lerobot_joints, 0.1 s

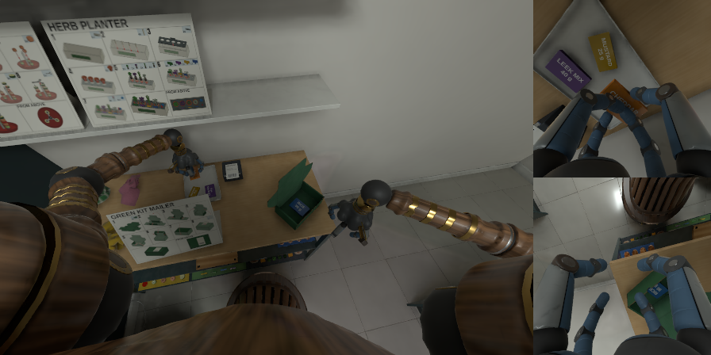R joints 80 73 -119 137 57 -84 18, 407 -301 212, 0 0 -100, 71 71 0, 80, tips 0 -50 179, 50 0 179, 0 50 179, -50 0 179. L joints 58 68 -104 67 73 -69 -47, 716 513 93, 0 1 -100, -47 88 0, 55, tips 0 34 180, 8 0 164, 0 -40 181, -7 0 164. Torso joints 612. Base. Head 5 55. Camera 108 6 966, 57 5 -82, 9 -100 0
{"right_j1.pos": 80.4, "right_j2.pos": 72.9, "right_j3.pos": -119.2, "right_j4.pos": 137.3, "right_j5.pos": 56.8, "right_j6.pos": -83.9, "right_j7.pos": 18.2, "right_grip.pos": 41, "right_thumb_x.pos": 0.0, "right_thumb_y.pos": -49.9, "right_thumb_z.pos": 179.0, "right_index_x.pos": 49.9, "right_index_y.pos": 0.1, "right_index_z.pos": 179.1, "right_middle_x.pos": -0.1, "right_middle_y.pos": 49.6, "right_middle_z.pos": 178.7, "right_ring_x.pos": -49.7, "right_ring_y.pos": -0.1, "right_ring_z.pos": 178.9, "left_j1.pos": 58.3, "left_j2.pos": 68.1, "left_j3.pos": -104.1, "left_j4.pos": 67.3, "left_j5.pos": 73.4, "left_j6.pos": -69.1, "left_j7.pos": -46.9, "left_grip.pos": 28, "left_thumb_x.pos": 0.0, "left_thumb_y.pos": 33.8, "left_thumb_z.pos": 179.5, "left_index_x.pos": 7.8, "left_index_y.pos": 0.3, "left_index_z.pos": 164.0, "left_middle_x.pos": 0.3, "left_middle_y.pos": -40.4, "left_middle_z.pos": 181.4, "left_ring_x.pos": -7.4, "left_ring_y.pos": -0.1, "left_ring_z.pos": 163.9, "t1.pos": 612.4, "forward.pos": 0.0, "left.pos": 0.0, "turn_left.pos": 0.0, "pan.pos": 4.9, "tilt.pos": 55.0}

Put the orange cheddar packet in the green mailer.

{"right_j1.pos": 80.3, "right_j2.pos": 72.9, "right_j3.pos": -119.2, "right_j4.pos": 137.3, "right_j5.pos": 56.8, "right_j6.pos": -83.9, "right_j7.pos": 18.2, "right_grip.pos": 41, "right_thumb_x.pos": 0.0, "right_thumb_y.pos": -49.9, "right_thumb_z.pos": 178.4, "right_index_x.pos": 50.0, "right_index_y.pos": 0.1, "right_index_z.pos": 179.1, "right_middle_x.pos": -0.1, "right_middle_y.pos": 49.7, "right_middle_z.pos": 178.7, "right_ring_x.pos": -49.8, "right_ring_y.pos": -0.2, "right_ring_z.pos": 178.8, "left_j1.pos": 57.9, "left_j2.pos": 68.2, "left_j3.pos": -104.1, "left_j4.pos": 66.5, "left_j5.pos": 74.5, "left_j6.pos": -69.1, "left_j7.pos": -47.5, "left_grip.pos": 20, "left_thumb_x.pos": 0.0, "left_thumb_y.pos": 25.6, "left_thumb_z.pos": 176.1, "left_index_x.pos": 2.8, "left_index_y.pos": 0.3, "left_index_z.pos": 160.2, "left_middle_x.pos": 0.3, "left_middle_y.pos": -36.8, "left_middle_z.pos": 180.8, "left_ring_x.pos": -2.4, "left_ring_y.pos": -0.1, "left_ring_z.pos": 160.1, "t1.pos": 612.3, "forward.pos": 0.0, "left.pos": 0.1, "turn_left.pos": 0.0, "pan.pos": 4.9, "tilt.pos": 55.0}
